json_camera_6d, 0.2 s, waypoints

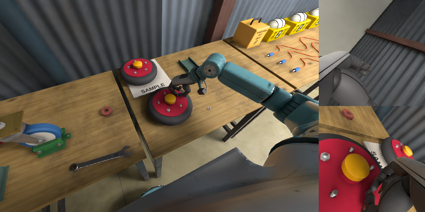R 89 -53 635, 1 59 80, -87 -39 30, 1, tips 18 36 106, 18 59 108, 6 44 72. L -552 -115 -35, -34 -77 53, 90 -12 41, 96, tips 15 12 123, 21 -106 124, 4 -106 125. Base. Head -25 54. Camera 535, 0 -59 -81
{"right": {"position": [0.089, -0.053, 0.635], "rotation": [-0.488, 0.705, -0.514, -0.873, -0.387, 0.297], "gripper": 0.001, "thumb": [0.018, 0.036, 0.106], "index": [0.018, 0.059, 0.108], "middle": [0.006, 0.044, 0.072]}, "left": {"position": [-0.552, -0.115, -0.035], "rotation": [0.250, -0.624, -0.741, 0.905, -0.122, 0.408], "gripper": 0.096, "thumb": [0.015, 0.012, 0.123], "index": [0.021, -0.106, 0.124], "middle": [0.004, -0.106, 0.125]}, "base": [0.000, 0.000, 0.000], "head": [-0.438, 0.941]}

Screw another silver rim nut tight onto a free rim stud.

{"right": {"position": [0.090, -0.053, 0.635], "rotation": [-0.954, 0.239, -0.179, -0.299, -0.770, 0.563], "gripper": 0.001, "thumb": [0.019, 0.044, 0.102], "index": [0.020, 0.050, 0.104], "middle": [0.007, 0.044, 0.069]}, "left": {"position": [-0.552, -0.115, -0.035], "rotation": [0.251, -0.623, -0.741, 0.905, -0.121, 0.408], "gripper": 0.096, "thumb": [0.015, 0.012, 0.123], "index": [0.021, -0.106, 0.124], "middle": [0.004, -0.106, 0.125]}, "base": [0.000, -0.001, 0.000], "head": [-0.438, 0.941]}
